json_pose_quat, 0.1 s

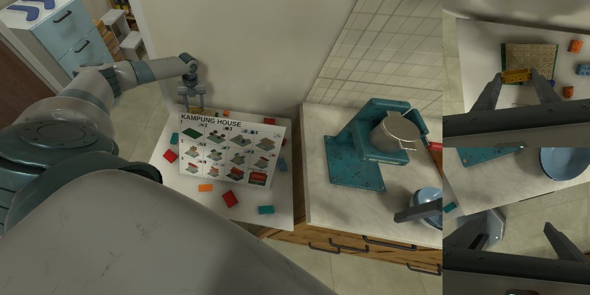R 443 -359 311, 0 0 -100, 0 -100 0, 128. L 594 532 92, -1 0 -100, 63 -78 0, 63. Base. Head 34 58. Camera 112 39 800, 43 30 -85, 56 -83 0
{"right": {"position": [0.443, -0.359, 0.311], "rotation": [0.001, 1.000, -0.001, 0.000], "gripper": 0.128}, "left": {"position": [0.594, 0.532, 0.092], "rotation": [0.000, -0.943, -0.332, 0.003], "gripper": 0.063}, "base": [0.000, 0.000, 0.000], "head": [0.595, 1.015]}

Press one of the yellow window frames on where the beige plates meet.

{"right": {"rotation": [0.000, 1.000, -0.001, 0.000]}, "left": {"position": [0.617, 0.506, 0.081], "rotation": [0.001, -0.965, -0.263, 0.001], "gripper": 0.053}}
